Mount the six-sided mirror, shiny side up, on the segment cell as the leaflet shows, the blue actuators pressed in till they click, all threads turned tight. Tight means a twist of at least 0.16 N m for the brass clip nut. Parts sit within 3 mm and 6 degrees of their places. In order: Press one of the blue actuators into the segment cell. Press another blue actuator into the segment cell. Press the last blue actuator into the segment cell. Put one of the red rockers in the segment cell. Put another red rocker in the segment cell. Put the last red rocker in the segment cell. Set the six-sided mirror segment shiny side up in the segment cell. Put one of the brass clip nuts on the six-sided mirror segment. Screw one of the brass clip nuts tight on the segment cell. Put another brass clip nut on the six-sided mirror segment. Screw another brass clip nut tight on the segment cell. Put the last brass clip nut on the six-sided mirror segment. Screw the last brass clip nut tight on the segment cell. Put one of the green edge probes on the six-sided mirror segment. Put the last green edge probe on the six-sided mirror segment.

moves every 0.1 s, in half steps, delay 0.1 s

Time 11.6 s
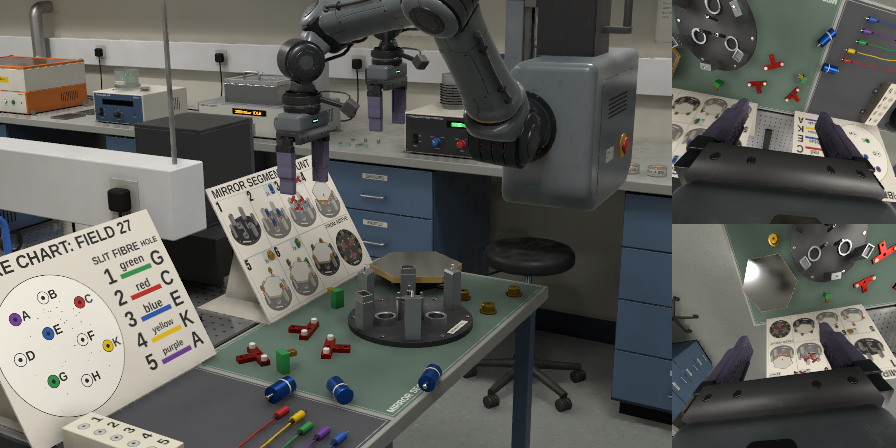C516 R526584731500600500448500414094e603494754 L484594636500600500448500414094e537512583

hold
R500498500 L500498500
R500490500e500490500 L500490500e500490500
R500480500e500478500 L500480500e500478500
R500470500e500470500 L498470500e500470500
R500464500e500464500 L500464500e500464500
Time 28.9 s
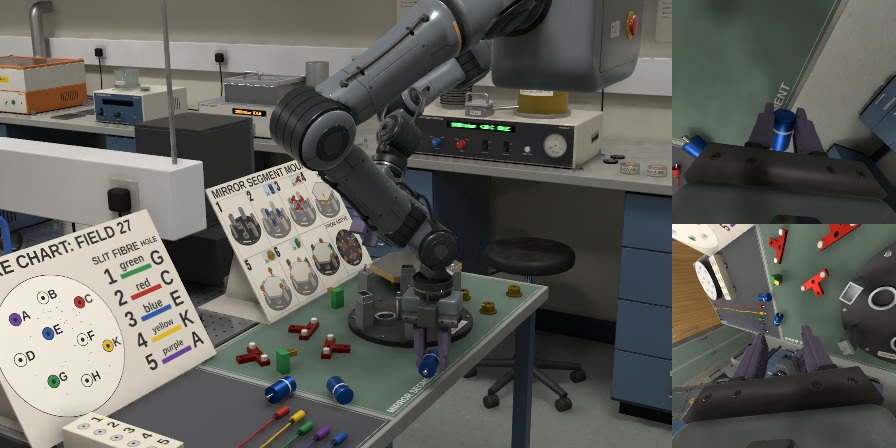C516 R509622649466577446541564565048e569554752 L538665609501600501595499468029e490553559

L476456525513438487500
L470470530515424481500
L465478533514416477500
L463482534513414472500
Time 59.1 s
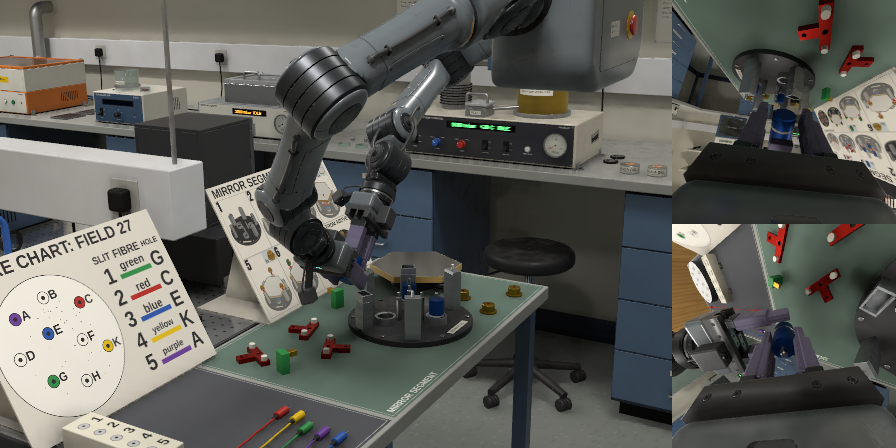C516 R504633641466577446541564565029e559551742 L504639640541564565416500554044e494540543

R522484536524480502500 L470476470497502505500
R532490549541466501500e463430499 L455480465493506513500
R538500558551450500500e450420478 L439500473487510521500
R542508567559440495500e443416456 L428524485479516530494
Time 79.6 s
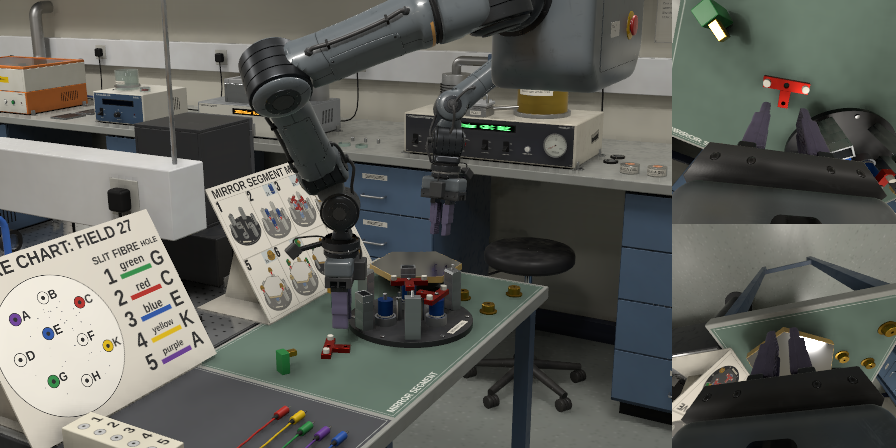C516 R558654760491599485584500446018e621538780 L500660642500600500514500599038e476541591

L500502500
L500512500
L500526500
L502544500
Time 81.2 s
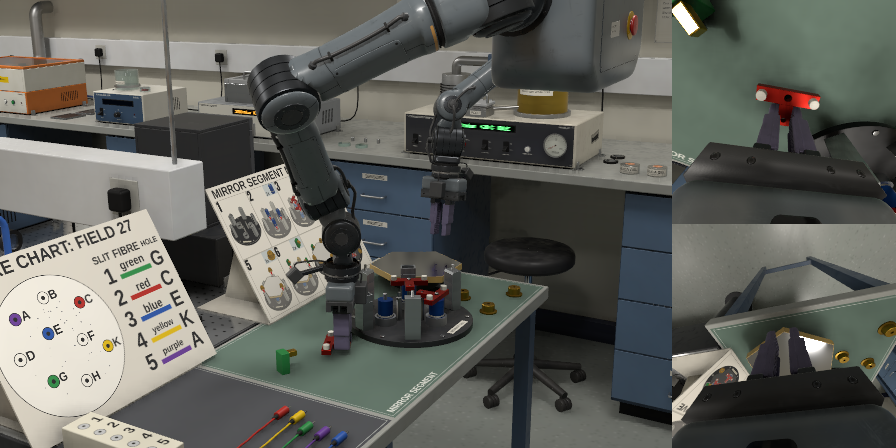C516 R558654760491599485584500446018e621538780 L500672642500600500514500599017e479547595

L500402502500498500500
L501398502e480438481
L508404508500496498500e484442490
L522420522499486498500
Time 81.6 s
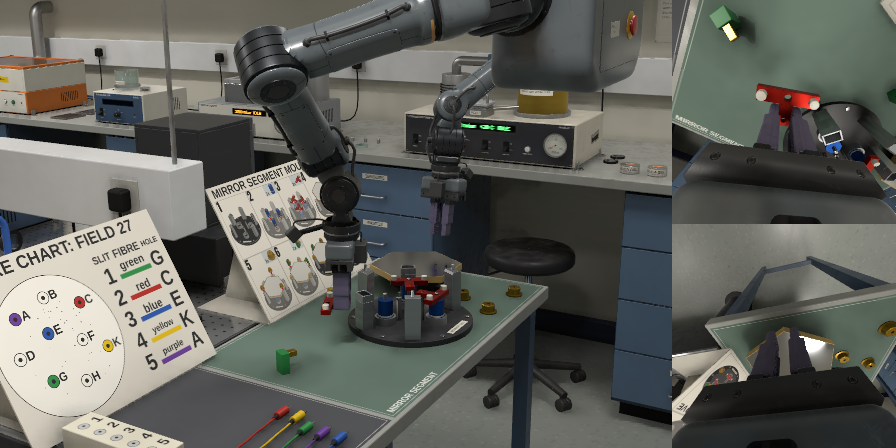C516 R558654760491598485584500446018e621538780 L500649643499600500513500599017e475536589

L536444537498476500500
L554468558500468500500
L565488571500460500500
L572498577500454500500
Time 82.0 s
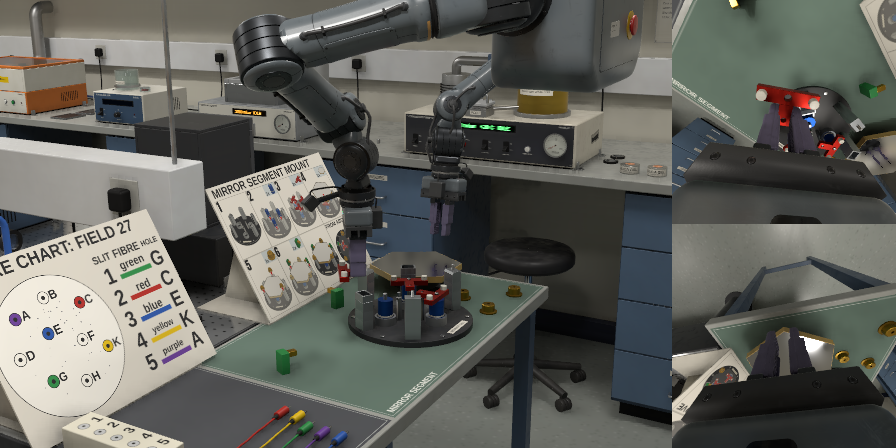C516 R558654760491598485584500446018e621538780 L507639650500600500496500600017e474532596

L572502579500454500500e526532599
L562512568500460500500e529530587
L551524553500468500500
L533542533500478500500
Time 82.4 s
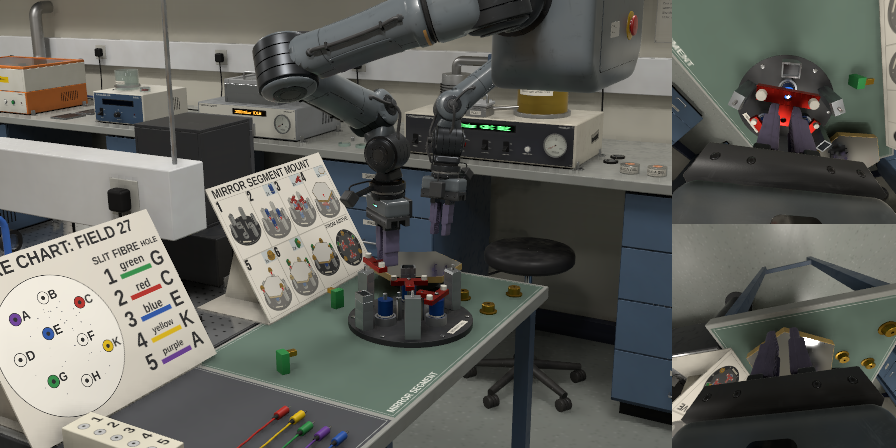C516 R558654760491599485584500446018e621538780 L524640668500600500461500592017e479539616

L518554519500488500500
L506552508
L500538502
L499520498
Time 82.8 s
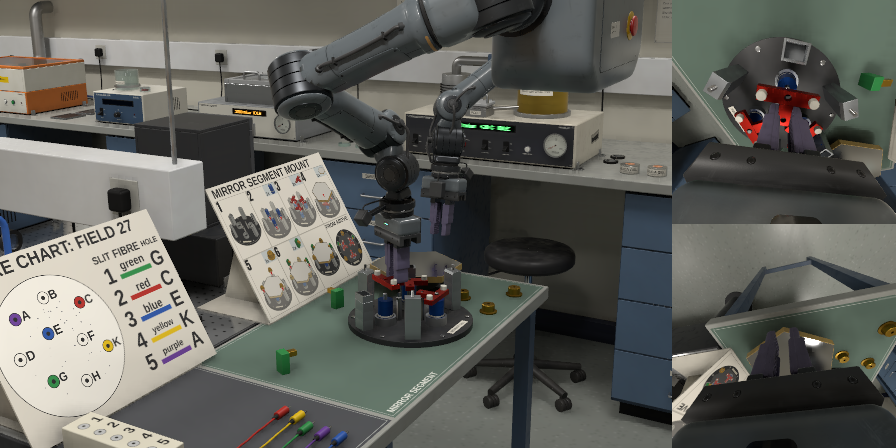C516 R558654760491599485584500446018e621538780 L527651672500600500454500589017e484548622

hold
L500500500
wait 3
L500502500
L500508500
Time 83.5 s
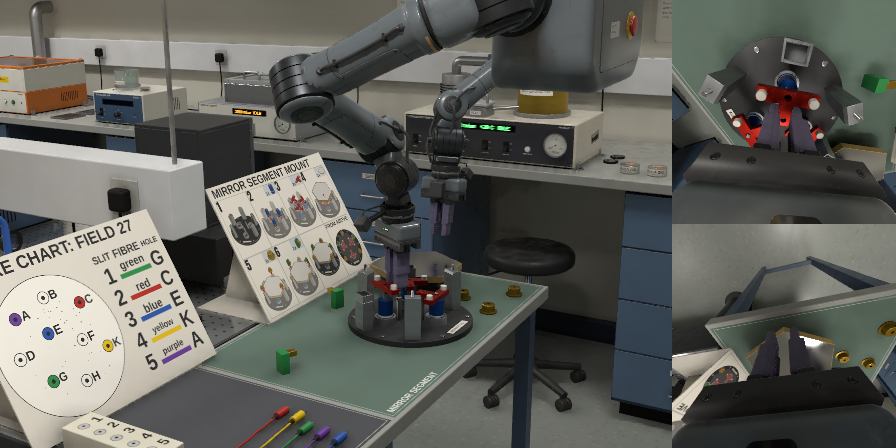C516 R558654760491598485584500446018e621538780 L527653672500600500454500589017e485549622

L500512500
L498514500
L498516500
L500516500
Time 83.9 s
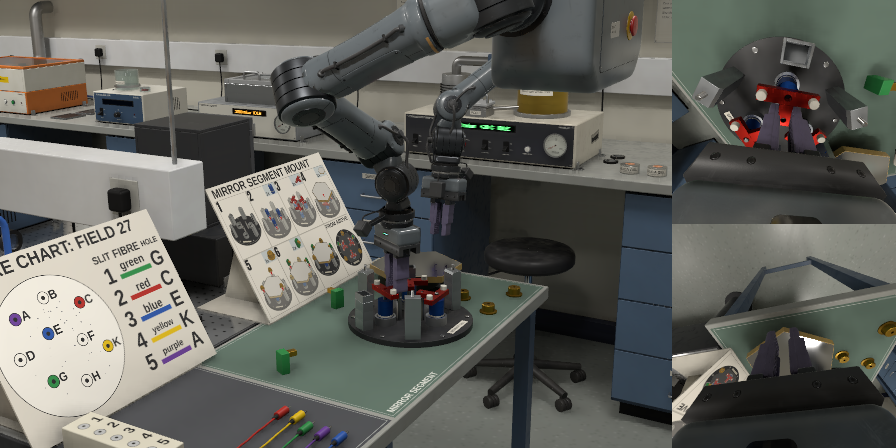C516 R558654760491599485584500446018e621538780 L527655672500600500454500589017e485550622

L502514500
L500510500
hold
hold
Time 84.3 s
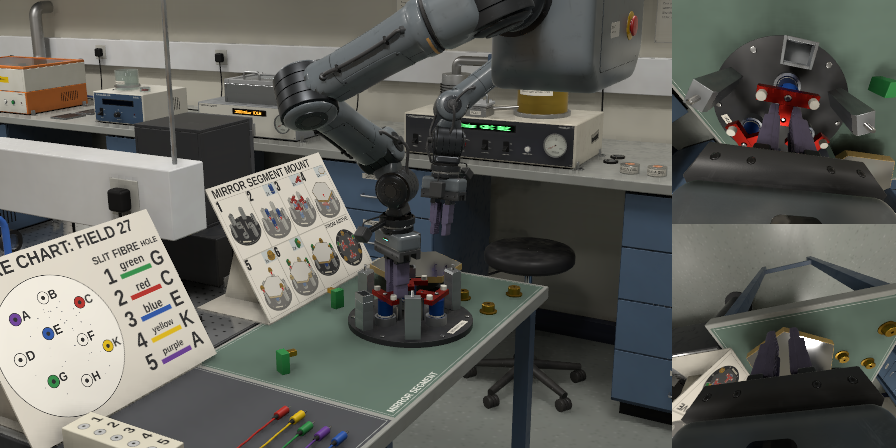C516 R558654760491599485584500446018e621538780 L527658672500600500454500589017e486552622

L498502500500498500510
hold
hold
hold
hold
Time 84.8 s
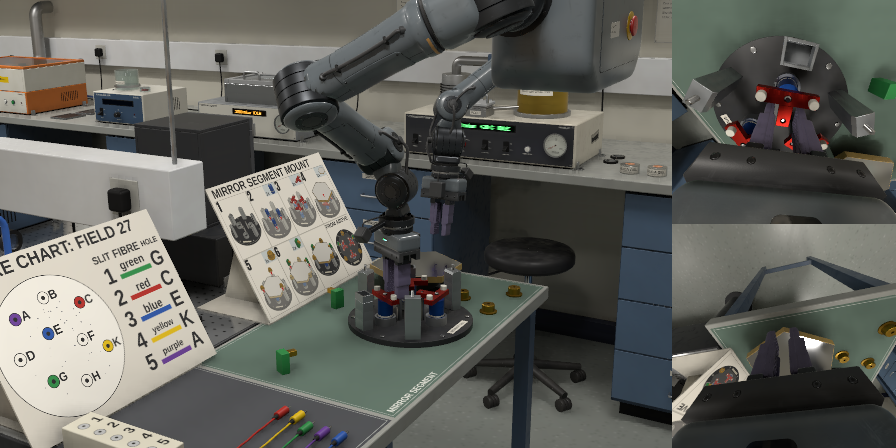C516 R558654760491598485584500446018e621538780 L527658672500600500453500589027e486552622

hold
L502488500
L500470500
L499448504e485470501
L500430510502496499500e483460504
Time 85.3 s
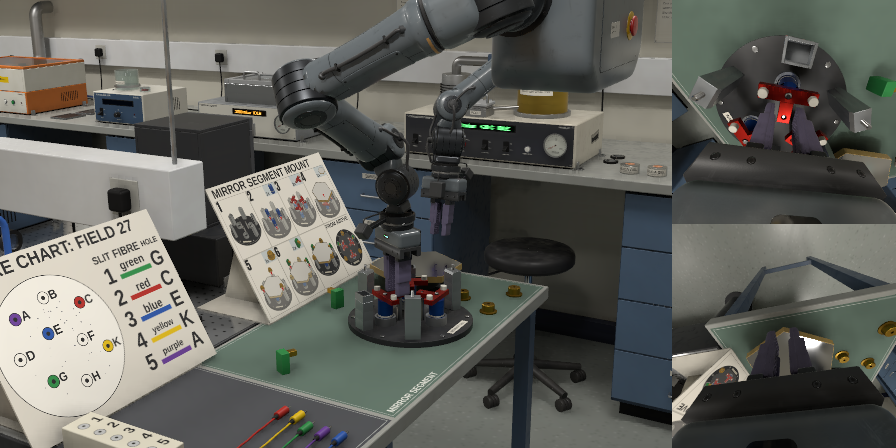C516 R558654760491598485584500446018e621538780 L527655672500600500454500589027e485551621

L500430527503490497500
L499444547505482497500
L502464570507474496491
L500484588508466492500
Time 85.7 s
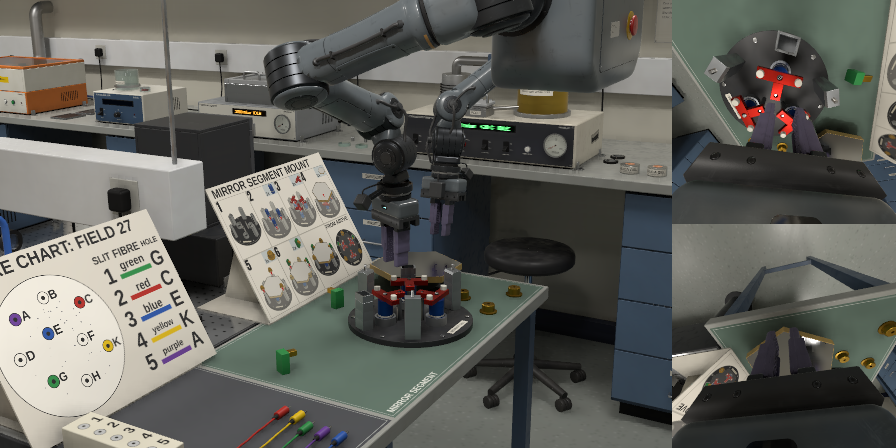C516 R558654760491598485584500446018e621538780 L527641677501600503447498585027e483543623

L499498598509462490500
L499502600509460490500
L500510588509464490500
L498522569508472492500
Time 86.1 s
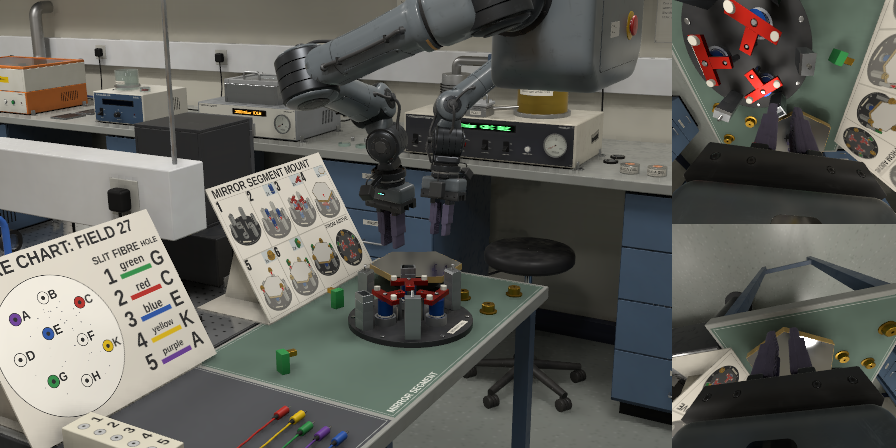C516 R558654760491599485584500446018e621538780 L527639698507599509425499567018e488546631

L499538547505482495500
L500552527503490497500e523522516
L500554510
L498544501
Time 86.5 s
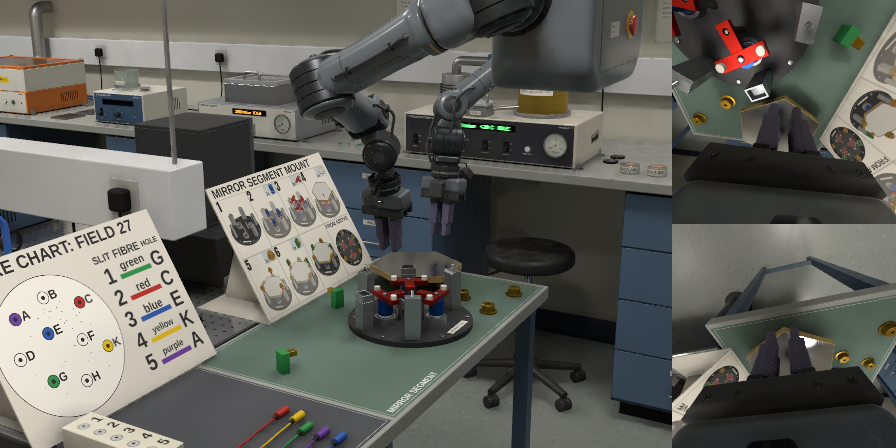C516 R558654760491599485584500446018e621538780 L527645709509599514416500555018e493551636

L500528500
hold
hold
L498500500
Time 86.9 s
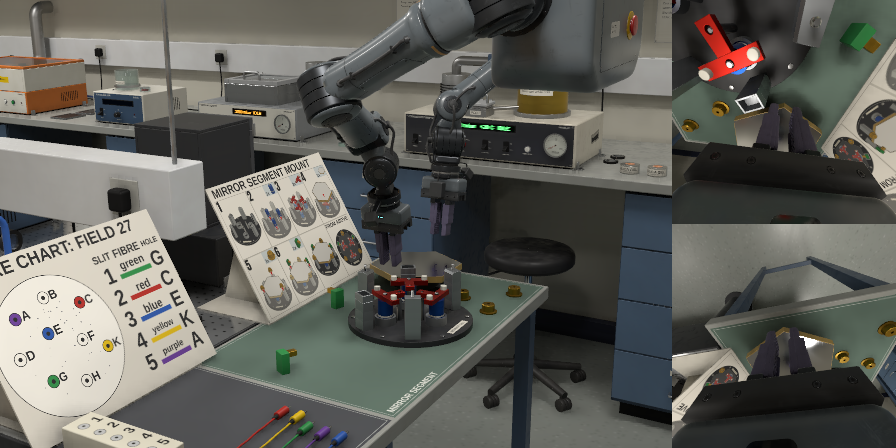C516 R558654760491599485584500446018e621538780 L527654710510598514416500554018e496554637

hold
R500504500 L500504500
R500512500 L498512500
R500526500 L498526500
R500540500 L498540500500498500500
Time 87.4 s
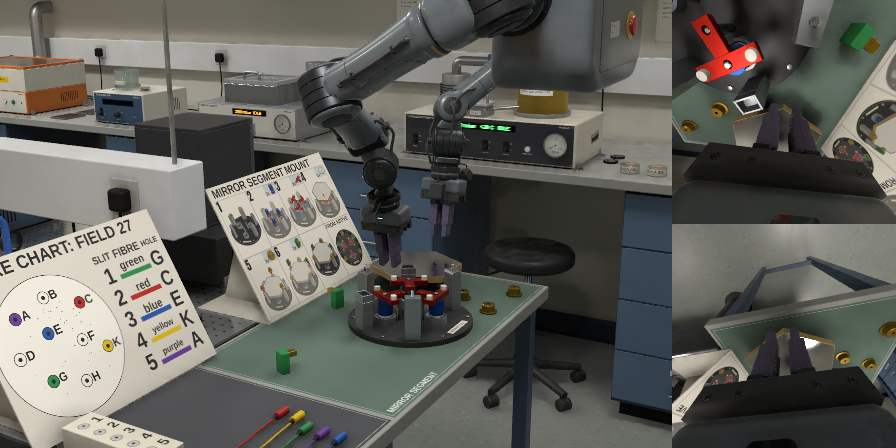C516 R558655760491598485584500446018e621538779 L526655710510598515416500554018e496554637

R502548500 L498548500
R500550500 L498550500
R500542500 L500544500
R500530500 L500532500
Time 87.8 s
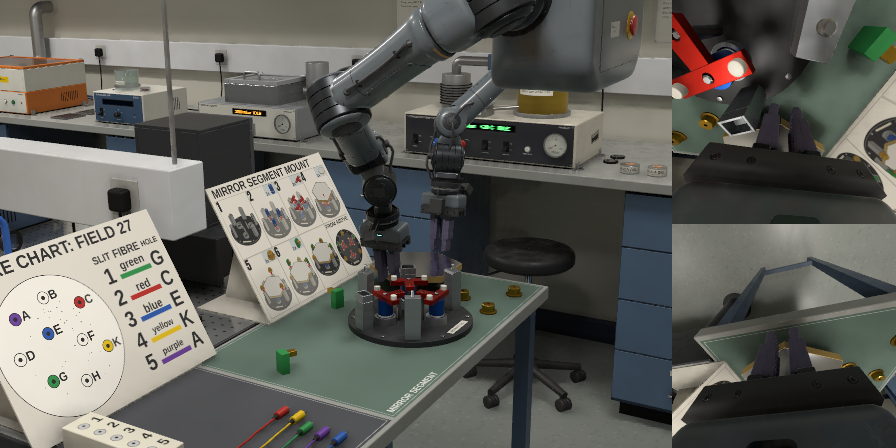C516 R558665760491598485584500446018e617544777 L526665710510598514415501553018e500559638

R500518500 L500518502
R496506499 L501506504
R497500495 L503500505
R496498493 L504500507
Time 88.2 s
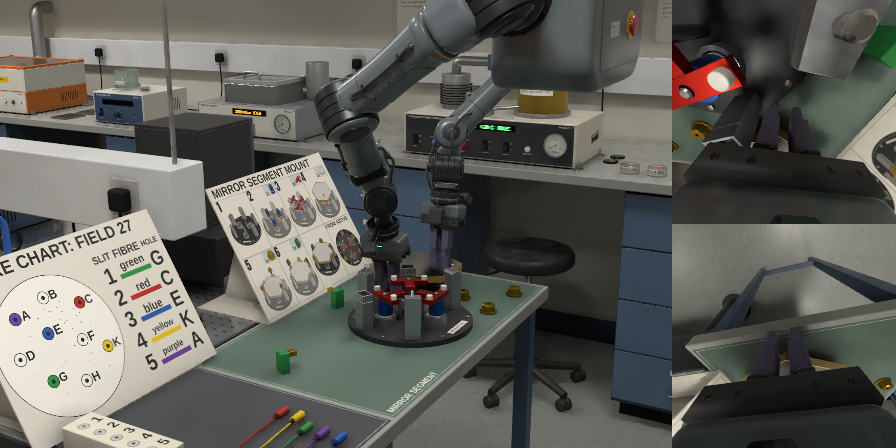C516 R558669760491598485584500446018e616546776 L526669710510598515416500554018e503561639

R494500490 L506500508
R494500490 L506500510
R496500493 L506500510
R496500493
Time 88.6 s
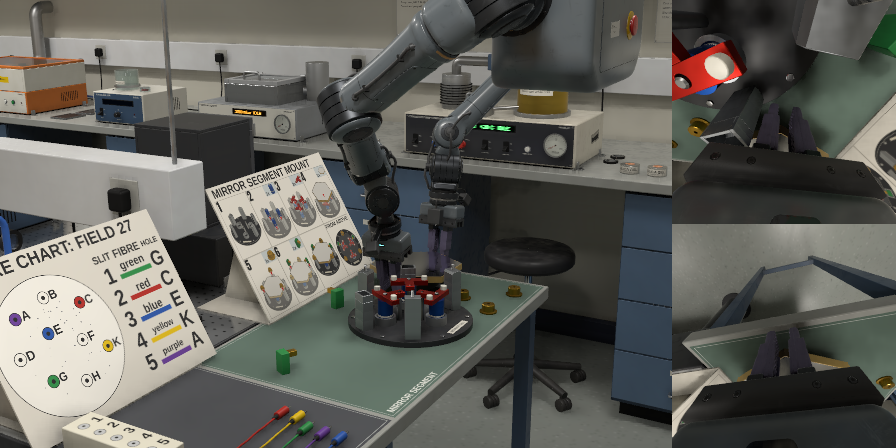C516 R557669758491599486584500446018e615547776 L527669712510598514415500553018e505561640

R494496490 L506496508502500500500
R494492490 L506490508
R494478492 L506478510
R491460494 L504458511e482478500
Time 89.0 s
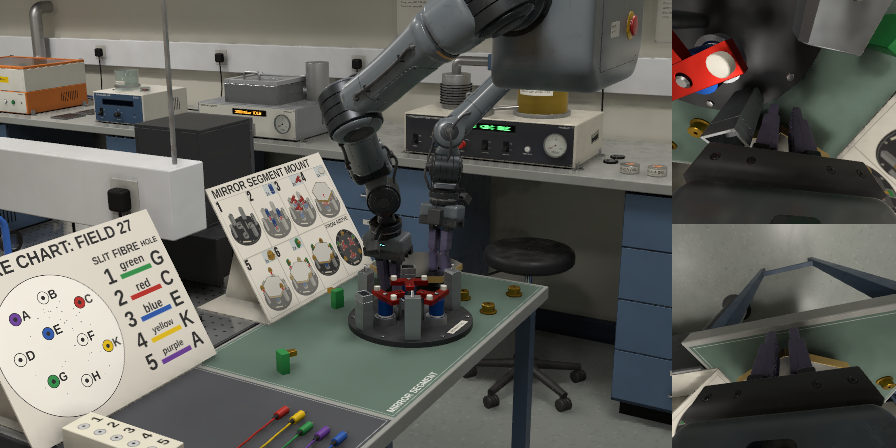C516 R557669758492599486584500446018e615547776 L527669711509599514416500554018e505561641

R491442496 L503440513e472470497
R491428494 L504426511e468466495
R492422492 L506420508
R493424488 L505420503
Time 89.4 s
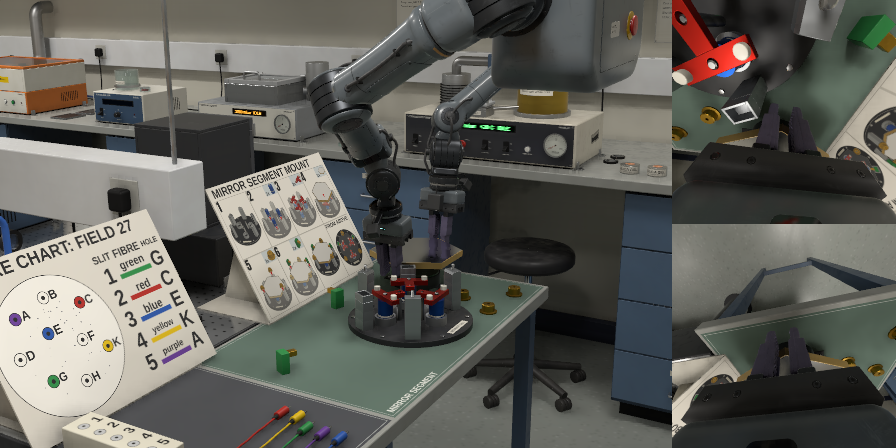C516 R557658758492599487584500446018e619541778 L527659711508599513416500554018e499556640

R490434475 L502432492
R487448458e501480506 L500448475
R484466439e489490504 L497464454
R482482420 L494478437
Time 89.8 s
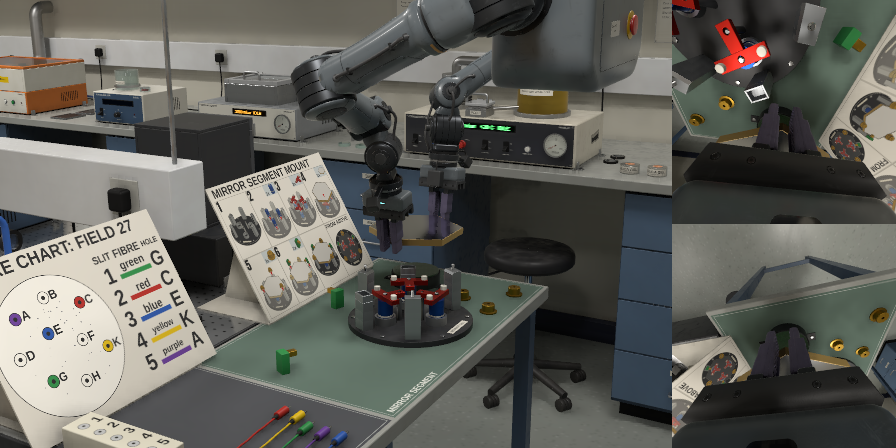C516 R557645754492599487584500446018e622535780 L527645707508599514416500554018e492550635

R482492409 L493488426
R481494405 L492494422e466496426
R481496405 L492494422e469492425
R480496405 L492494422e473492422
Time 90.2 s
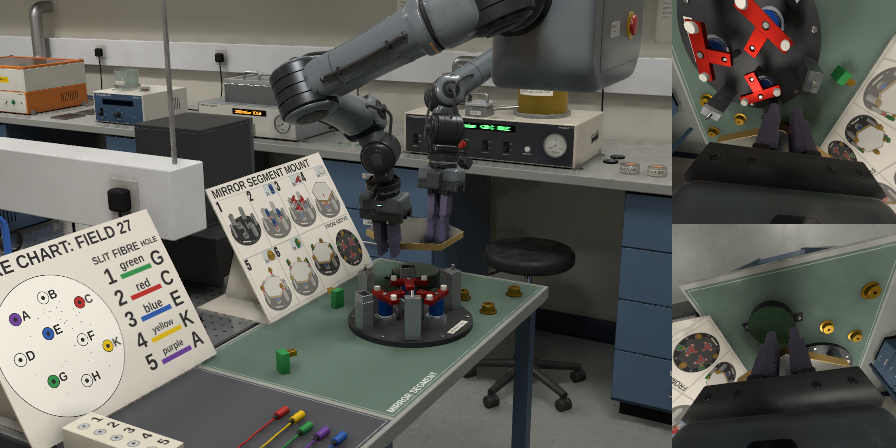C516 R554643737492599487584500446018e616538779 L524643690508599513416500554018e485549620

R481496405 L492494422e478492421
R481494405 L492494422
R481494405 L492494422
R480496405 L492494422
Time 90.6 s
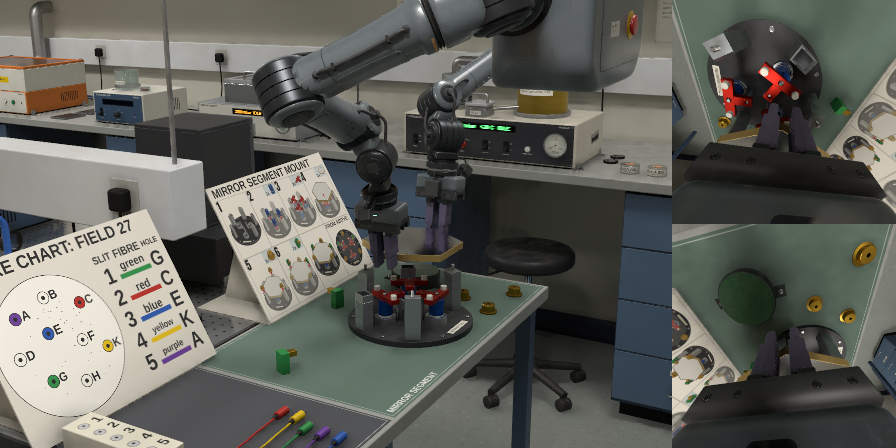C516 R551643719492599487584500446018e605544776 L522643672508599514416499554018e480548603

R482498413e441526470 L492498430
R485504424 L495506441
R488514446 L499516463
R491528469 L501526486
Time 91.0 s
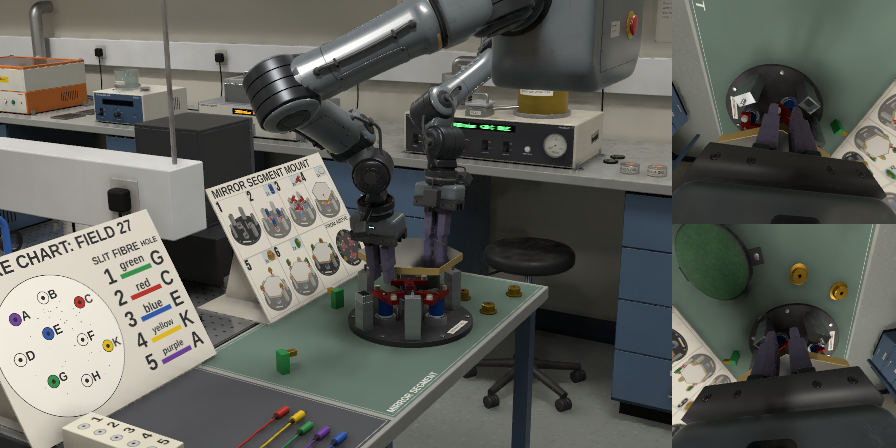C516 R549644703492599487584500446018e593550769 L519644656508599513416500554018e479546586

R493530486 L503528503
R494522492 L504522507
R494510490 L504510507
R494502492 L502500509
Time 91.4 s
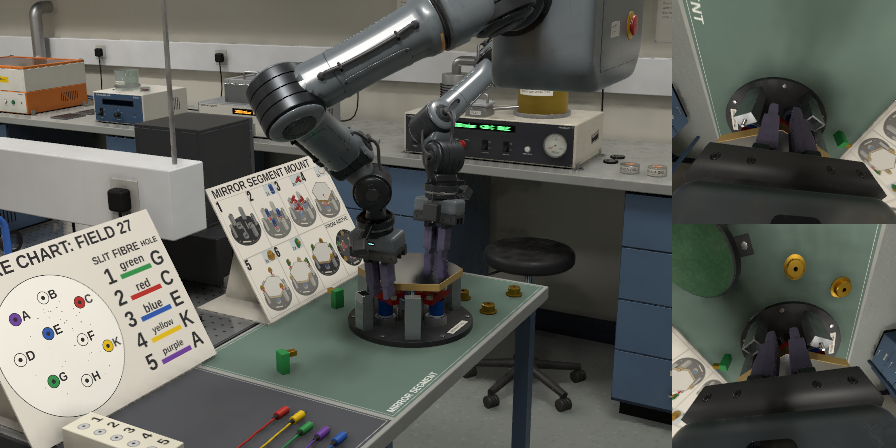C516 R549651699492599487584500446018e592554767 L519651652508599514416500554018e480549583

hold
hold
hold
R494498492494500499500 L506498510499498494500
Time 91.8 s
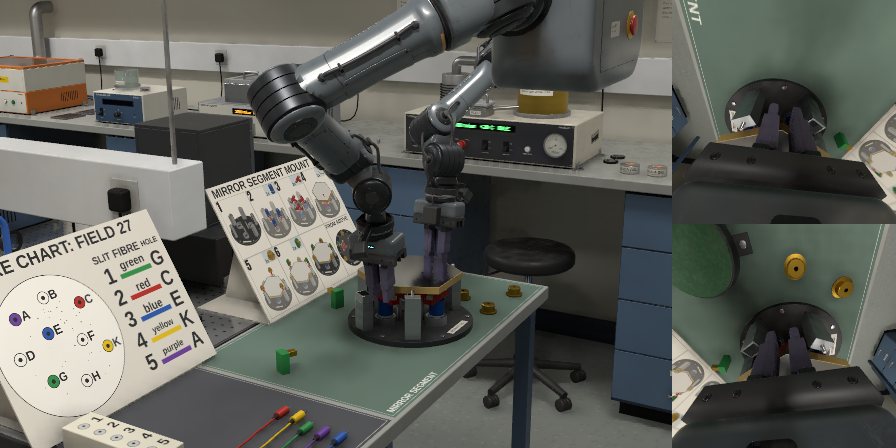C516 R548652699492599487584500446018e592555766 L519652652508599514416500554018e480549583

R495500495493498494500 L508500508498498491500
R495500495 L506500510
R494502492 L504502509503500497500
R496506491 L504504507e499498506
